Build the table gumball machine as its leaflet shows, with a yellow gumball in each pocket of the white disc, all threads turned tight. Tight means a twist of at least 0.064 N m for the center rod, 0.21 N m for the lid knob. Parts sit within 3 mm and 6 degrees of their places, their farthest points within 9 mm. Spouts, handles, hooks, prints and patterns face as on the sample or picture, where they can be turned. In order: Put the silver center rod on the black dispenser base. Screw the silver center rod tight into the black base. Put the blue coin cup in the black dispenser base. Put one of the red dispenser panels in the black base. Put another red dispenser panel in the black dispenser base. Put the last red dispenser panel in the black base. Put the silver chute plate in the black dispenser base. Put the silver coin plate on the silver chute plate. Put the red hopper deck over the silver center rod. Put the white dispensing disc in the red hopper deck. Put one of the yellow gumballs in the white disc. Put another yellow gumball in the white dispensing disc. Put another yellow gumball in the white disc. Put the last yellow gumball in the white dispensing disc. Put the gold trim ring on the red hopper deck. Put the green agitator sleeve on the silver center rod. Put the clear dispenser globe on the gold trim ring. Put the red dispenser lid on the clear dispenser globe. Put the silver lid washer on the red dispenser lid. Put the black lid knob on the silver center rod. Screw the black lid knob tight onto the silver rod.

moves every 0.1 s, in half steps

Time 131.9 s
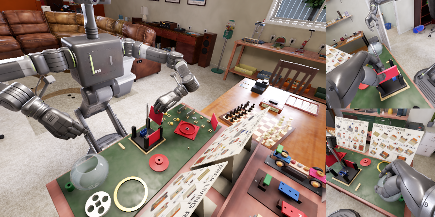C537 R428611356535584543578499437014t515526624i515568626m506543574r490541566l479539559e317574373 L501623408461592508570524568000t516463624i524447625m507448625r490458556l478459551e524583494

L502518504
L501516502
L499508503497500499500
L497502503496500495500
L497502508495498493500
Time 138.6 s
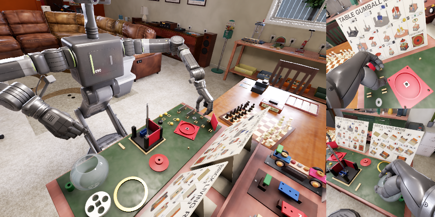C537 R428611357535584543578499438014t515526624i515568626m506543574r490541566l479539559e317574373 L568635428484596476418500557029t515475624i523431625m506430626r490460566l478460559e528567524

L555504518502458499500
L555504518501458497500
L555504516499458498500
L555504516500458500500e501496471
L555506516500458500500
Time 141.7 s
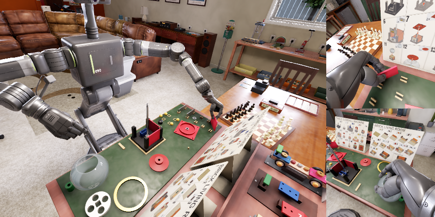C537 R428611357535584543578499438014t515526624i515568626m506543574r490541566l479539559e317574373 L592650434501596473400501497004t515465624i524446626m506446625r490460566l478460559e528575509

Lt500499500i500502499m500501500
Lt501492497i499504498m500502498r500500499l500500499
L501498502t502485494i498507497m500505496r500500497l500500497
Lt502481493i498509497m500508496l501500497
Lt502483494i498509496r500500497
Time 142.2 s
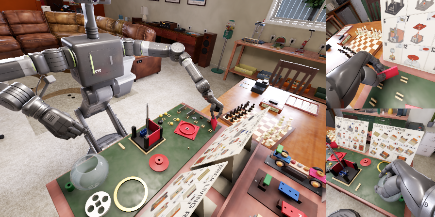C537 R429611357535584543578499438014t515526624i515568626m506543574r490541566l479539559e317574373 L593650435501596473400501497000t515463624i524448626m507447625r490460563l479460557e528575509

L498494501i498510496m499508496r500500497l501499498
L498490501l500500498
L498484501i497509497r500500497l500500498
L499476503l500500498e501482502
L496470500500504500500r500499497l500499498
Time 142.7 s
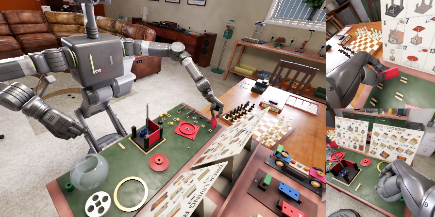C537 R429611357535584543578499438014t515526624i515568626m506543574r490541566l479539559e317574373 L593648434501596473400501497000t515463624i524448626m506447625r490460559l479460554e528573510

L487464495501508502500
L476464489501514502500
L466466482501520502500r499499498l500499498
L455472476503526501500
L446476469503534503500
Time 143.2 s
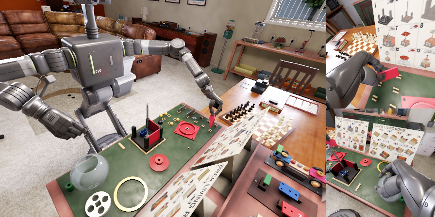C537 R429610357535584543578499438014t515526624i515568626m506543574r490541566l479539559e317574373 L586641431497596474400500510000t515463624i524448626m506447625r490458556l478458551e528569512

L436480462503538503500r500498499e499484503
L434482461503540503500e499486498
L430482458503542503500e498488496
L430482458504542505500e499494492
L432480457503542503500e499496487
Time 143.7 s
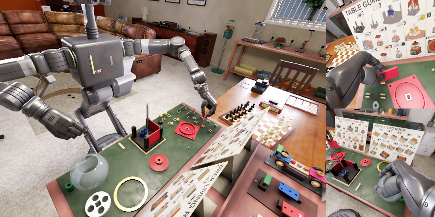C537 R428611357535584543578499438014t515526624i515568626m506543574r490541566l479539559e317574373 L572637422488597479408497539000t515463624i524448626m506447625r490457555l478458551e527566512

L435480458503542503500e499494481
L435480458503542503500
L434478456504540505500
L436478456503540503500
L435480454502542504500
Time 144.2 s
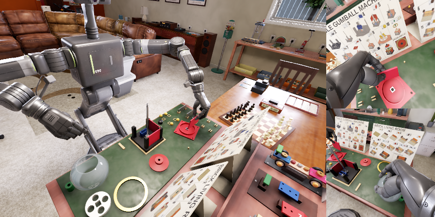C537 R428611357535584543578499438014t515526624i515568626m506543574r490541566l479539559e317574373 L554632410479597490429492570000t515463624i524448626m506447625r490457555l478458551e527565507

L436478456502542504500
L434478456504542505500
L434478456503540503500e490500456
L434480456503540503500e488500451
L434478456503542503500e486504445
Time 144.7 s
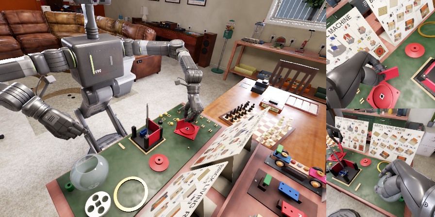C537 R428611357535584543578499438014t515526624i515568626m506543574r490541566l479539559e317575373 L538628399474597501458488590000t515463624i524448626m506447625r490457555l478458551e525567497

L434478456503542503500e483510444
L434480456503542503500e479508439
L434478456503540503500
L433478459503540503500
L432480463503540503500
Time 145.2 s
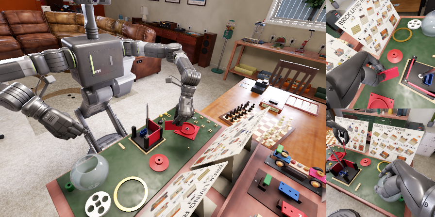C537 R428611356535584543578499438014t515526624i515568626m506543574r490541566l479539559e317575373 L521623388474596513492484598000t515463624i524448626m506447625r490457555l478458551e520569482

L431482470503542503500
L427482476503542503500
L423484487503540503500
L422486496503540503500e474498463
L421488503503540503500e476494463
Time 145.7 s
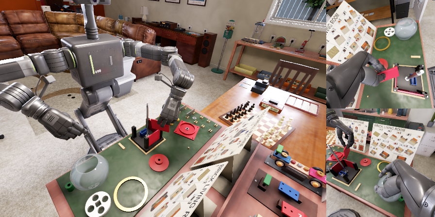C537 R428611356535584543578499437014t515526624i515568626m506543574r490541566l479539559e317574373 L505620382478595523523482596000t515463624i524448626m506447625r490457555l478458551e513570470

L418488506504542505500e473496468
L419492508504540505500e474500470
L421494507503538503500t503483494i497509496
L431500507503534503500
L442506507503528503500
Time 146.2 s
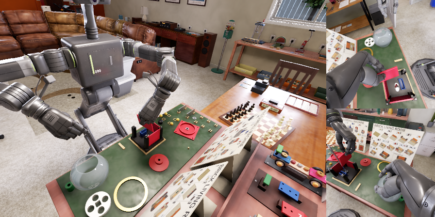C537 R428611357535584543578499438014t515526624i515568626m506543574r490541566l479539559e317574373 L486618383485593533554480582000t515463624i523448626m506447625r490457555l478458551e507570463

L459512506503522501500
L472516505501514502500
L484516504501508502500
L493514505
L499508503
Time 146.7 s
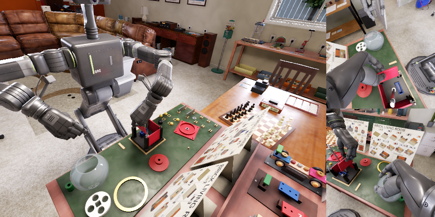C537 R428611357535584543578499438014t515526624i515568626m506543574r490541566l479539559e317574373 L478622384489593536566480573000t515462624i523448626m506447625r490457555l478458551e504573460

hold
hold
L499498503
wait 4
L502496504
hold
hold
L500498504
hold
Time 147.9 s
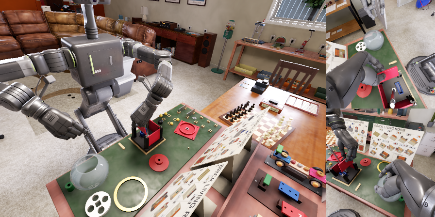C537 R428611357535584543578499438014t515526624i515568626m506543574r490541566l479539559e317574373 L478623384489593536566480573000t515462624i523448626m506447625r490457555l478458551e504573460

hold
L499498503499498503500
L496500502500496504500
L496510502
L499518503
